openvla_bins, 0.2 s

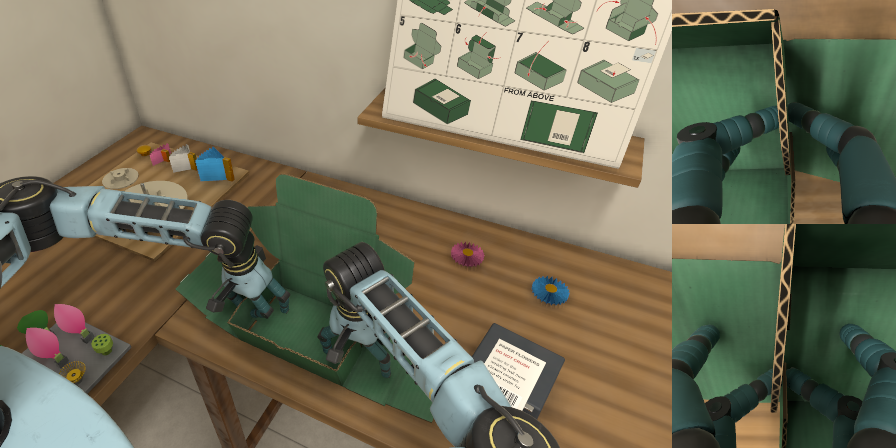R 40 218 858, 7 68 73, -90 -27 34, 93, tips 19 -58 132, 19 51 132, -19 7 125, -19 -7 125. L -145 153 925, 10 66 74, -86 -32 40, 0, tips 18 8 130, 19 -5 122, -19 -46 131, -19 45 131. Base. Camera 1509, -3 -75 -66

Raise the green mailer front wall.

128 124 124 116 126 134 206 128 128 128 128 128 128 128 128 128 128 128 128 129 130 131 129 128 128 0 128 128 128 128 129 127 128 128 128 128 128 128 128 128 128
